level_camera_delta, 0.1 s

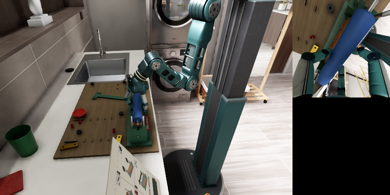R -46 525 710, 0 100 1, 100 0 6, 58, tips 0 -36 153, 33 19 153, -33 19 153. Base. Camera 672, -1 56 83, 100 2 0

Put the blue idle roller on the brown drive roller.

R500502500500500500486t500509496i496498498m504498500 B500500500
